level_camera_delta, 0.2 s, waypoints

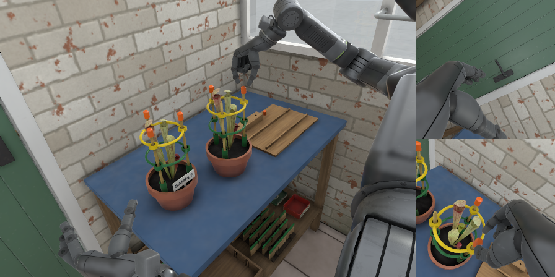R 79 347 811, -13 97 -19, -82 0 57, 13, tips 15 27 124, 15 67 125, 6 44 74, -10 40 66, -21 39 59. L -226 374 325, -32 -8 95, 95 -10 31, 96, tips 15 12 123, 21 -106 124, 4 -106 125, -13 -107 122, -28 -104 102. Base. Camera 679, -5 56 82, 100 9 0

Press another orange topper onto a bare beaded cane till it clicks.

R500500500489501508501t500499500i501500500m500500501r500500500l500500500 L500500500 B500500500
